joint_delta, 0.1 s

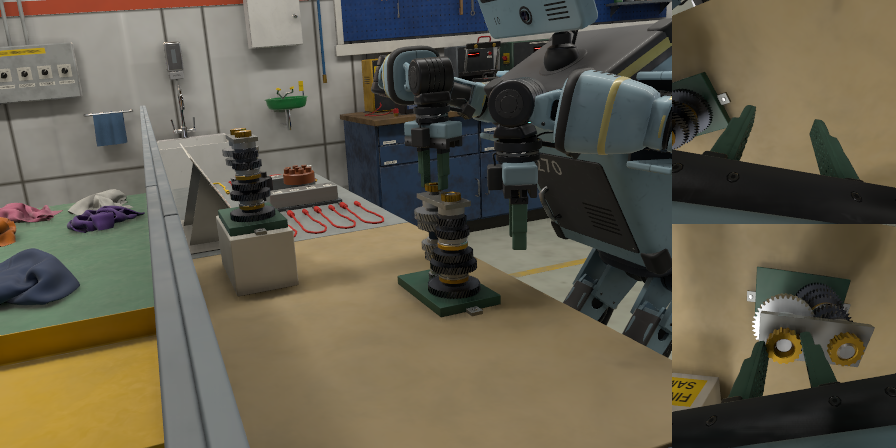R joints 137 9 -92 95 -72 90 -115, 438 25 228, 0 -1 -100, -35 94 -1, 36. L joints 123 64 -82 118 -83 100 -156, 438 310 189, 0 0 -100, 50 86 0, 60. Torso joints 392. Base. Camera 969 1089 475, -28 -93 -26, -95 31 -8

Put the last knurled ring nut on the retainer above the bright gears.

R497500498501496497501489 L499500500499500500499500
